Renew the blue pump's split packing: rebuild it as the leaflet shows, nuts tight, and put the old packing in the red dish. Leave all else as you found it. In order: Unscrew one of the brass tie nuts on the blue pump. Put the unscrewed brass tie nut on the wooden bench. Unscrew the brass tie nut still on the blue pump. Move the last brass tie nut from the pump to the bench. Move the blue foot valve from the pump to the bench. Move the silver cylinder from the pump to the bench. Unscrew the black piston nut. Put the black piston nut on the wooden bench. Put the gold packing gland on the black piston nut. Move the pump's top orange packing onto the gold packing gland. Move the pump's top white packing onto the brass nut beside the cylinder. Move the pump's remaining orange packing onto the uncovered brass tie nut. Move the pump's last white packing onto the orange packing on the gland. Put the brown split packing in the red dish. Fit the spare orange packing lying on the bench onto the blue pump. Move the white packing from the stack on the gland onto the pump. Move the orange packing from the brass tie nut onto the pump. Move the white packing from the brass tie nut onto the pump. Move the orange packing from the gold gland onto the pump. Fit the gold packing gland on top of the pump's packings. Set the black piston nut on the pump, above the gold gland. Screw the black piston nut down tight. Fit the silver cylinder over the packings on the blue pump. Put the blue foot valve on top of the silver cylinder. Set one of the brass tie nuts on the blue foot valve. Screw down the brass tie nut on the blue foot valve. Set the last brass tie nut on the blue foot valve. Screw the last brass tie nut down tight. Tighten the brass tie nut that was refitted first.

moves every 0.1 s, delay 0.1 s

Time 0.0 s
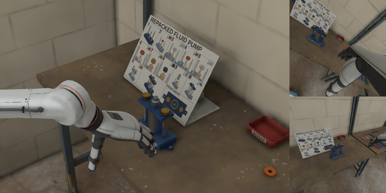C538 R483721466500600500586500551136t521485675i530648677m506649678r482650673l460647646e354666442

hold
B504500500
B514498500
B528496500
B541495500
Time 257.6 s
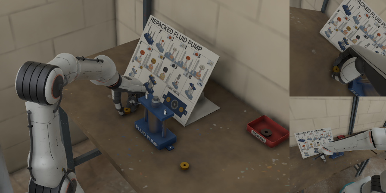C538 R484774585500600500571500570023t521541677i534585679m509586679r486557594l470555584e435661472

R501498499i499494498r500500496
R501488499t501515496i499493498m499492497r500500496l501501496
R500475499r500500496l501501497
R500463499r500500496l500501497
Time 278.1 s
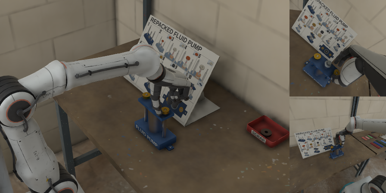C538 R521738545500600500571500571046t520531677i534598678m509598678r486557593l469555584e420662455

R514500515t501508500
R521500505t498509499
R522500494t496508499
R516499483t491504499
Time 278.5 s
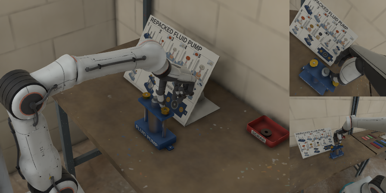C538 R525738552499600500571501570042t528535677i534598679m509598678r486557593l469555584e427661460

R506500478t491498500
R494501478t493493501
R485501483t496490501
R479500493t500487502
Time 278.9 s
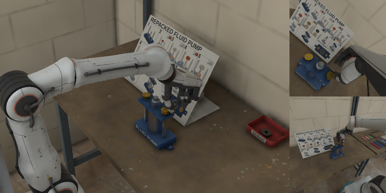C538 R529738544500600500571500571032t517545675i534598679m509598678r486557593l469555584e424662459

R478501504t504489502
R484501515t508493501
R494500520t509499501
R506500519t508504500
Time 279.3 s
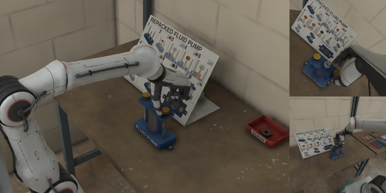C538 R521738546500600500571500571051t518526677i534598679m509598678r486557593l469555584e421662455

R515499514t505508500
R521500503t501511499
R521500492t497512498
R515499482t491509498
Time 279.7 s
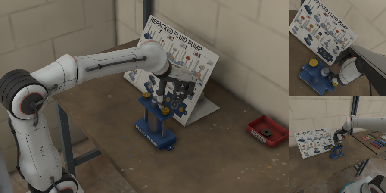C538 R527738551499600500571501570046t534532677i534598679m509598678r486557593l469555584e427661460

R506499476t489503499
R493500478t487494501
R483502484t490488503
R477501495t495484504
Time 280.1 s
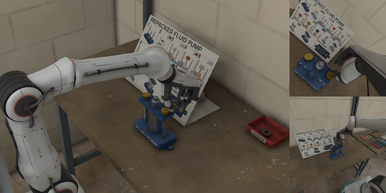C538 R529738544500600500571500570028t521549673i534598679m509598678r486557593l469555584e424662459

R479501506t501484503
R486501516t508489502
R496500521t510497501
R508500520t510504500
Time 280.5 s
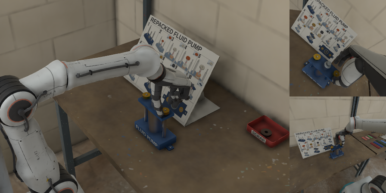C538 R521738547500600500571500571053t515524677i534598679m509598678r486557593l469555584e421662455

R517500513t507509500
R522500502t502512499
R521500490t496512499
R514500479t491510499
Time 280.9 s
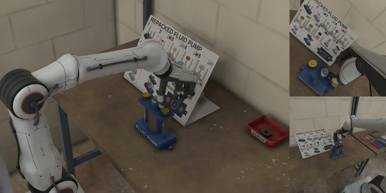C538 R527738551499600500571501570046t534531677i534598679m509598678r486557593l469555584e427661460

R504499474t488502500
R490500477t489494500
R480501485t492488501
R475501497t497486502
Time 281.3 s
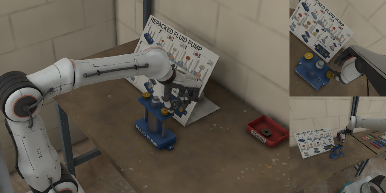C538 R529738543500600500571500570030t520547674i534598679m509598678r486557593l469555584e424662458

R478501510t502488502
R487501520t506493502
R493501519500497501500t507500501
R490500506500490501500t507506500
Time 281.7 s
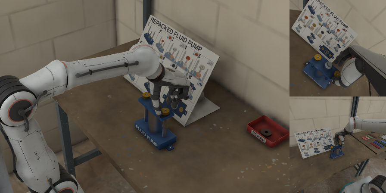C538 R520739548500600500570500571051t517526677i534598679m509598678r486557593l469555584e421662455

R490499491500483500500t504506500
R499500480501481500500t502505500
R508500478501481501500
R508500486500480501500t499502500
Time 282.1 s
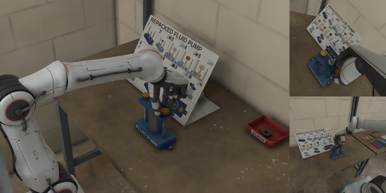C538 R519739543501600500551500586044t522534677i534598679m509599678r486557593l469555584e420662456

R503500495500482500500
R500500499500490501500
hold
R500500499
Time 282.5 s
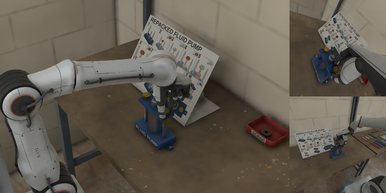C538 R520739541500600500532500595042t521535677i534598679m509599678r486557593l469555584e424662460

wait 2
Rt500503500i499497500m500498500
Rt500507500i499493500m500494500
hold
Rt500502499i500493499m500494499
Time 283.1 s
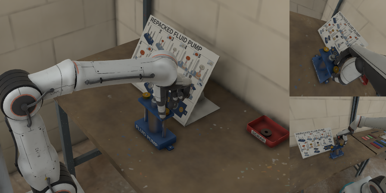C538 R520739541500600500533500595036t521538677i533595679m509596678r486557593l469555584e424661460

Rt500501499i500493499m500494499
Rm500495500
Ri500496500m500496500
Ri500496500m500496500
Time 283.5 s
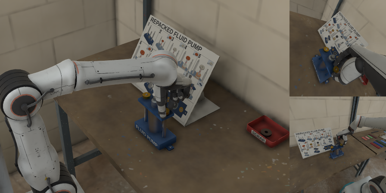C538 R520739541500600500533500595027t521540677i533587678m509589677r486557593l469555584e424662460

Ri500499500m500495500
Rt500502500m500499500
Rt501514497i499494498m500495497r500500498l501500498
Rt502525493i498488496m499490495r500500496l501501496
Rt502521494i498490497r500500496
R500499499500508500500t501521494i498489497m499490496r500500496l501501496
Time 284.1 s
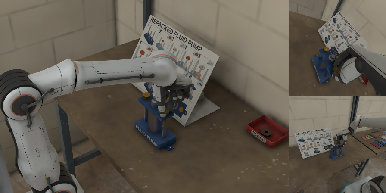C538 R520739541500600500533500595021t522542676i533584678m509585677r486557592l470556583e424662460

R500499500500517500500t501522494m500489496r500500496l501501497
R499500500500522499500t502524493i498488496m500488495r500501496l501501497
R499500499500524499500t504528491i498487495m499487494r500501496l500501497
R499500499500524500500t505530490i498486495m499485493r499501496l500501497
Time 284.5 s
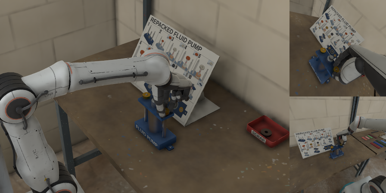C538 R520739541499600500552500585019t520543676i533583678m509585678r486557586l470557577e420662457

R500500499499524500500r499501496l500501497
R500500500499523500500t506529490l500501497
R499500500499523499500r500502498
R499500500499524499500
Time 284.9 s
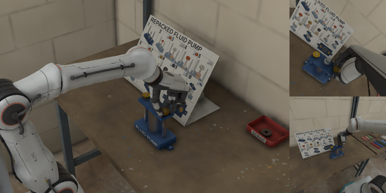C538 R520739541499600500579501561018t518544676i535582678m509584677r486558581l469559573e418663452

R500500500500524500500t508528491r500502499l500500499
R500499500500524500500
R500499500499524500500t510528491i496487495r499501499
R500499500499524500500
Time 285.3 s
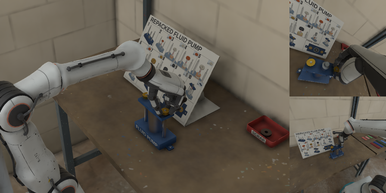C538 R520739541500600501596500529017t517544676i535581678m509584677r486560580l469559572e420663451

R500499500499523500500
R500500500499523500500
R500499500499524501500
R500499499499525501500t511529490
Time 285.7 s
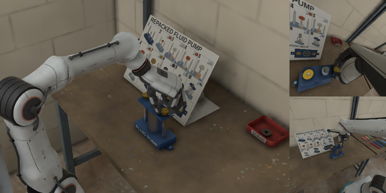C538 R520739542501600501600499493017t518544676i534581677m509585678r485561579l469559572e426662455

R500500499499524501500
R500500499499517501500
R500499499500500500500
hold
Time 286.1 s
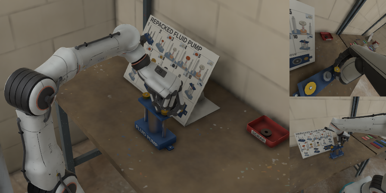C538 R520739542501600501593500462018t517545676i534581677m509586678r485561579l469559572e432661463

hold
hold
Rt512528490m499483493
Rt511527491m499484493
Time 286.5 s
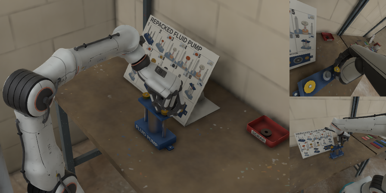C538 R520739542501600501595500467018t519545676i534581677m509586678r485561579l469559572e431661461

Rt505513497i499494498m500492497
Rt499500500i500501500m501500500
Rt500499500m500501500
Rt500499500i500502500m500502500
Rt501499500i500502500m500502500
Rt501497500i500503500m500503500
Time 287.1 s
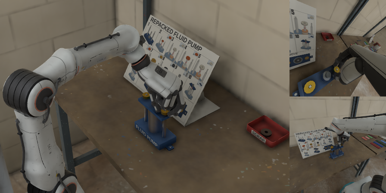C538 R520739542501600501594500467023t518542676i534584678m509588678r485561579l469559572e431661461

Rt502491500i500513500m500509500r500497504l500499502
Ri499514500m500509500r500497509l501497507
Rt501496500l501498505
Rt501500500i500503500l501498507
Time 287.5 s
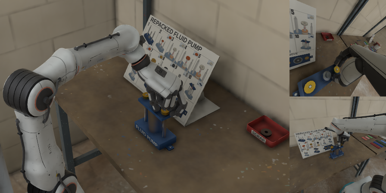C538 R520739542501600501594500467042t520534676i534597678m509597678r486558586l469557577e431661461

Rr500500503l501499506
Rr500500503l501499505
Rr500500503
Rr500500503l501500501
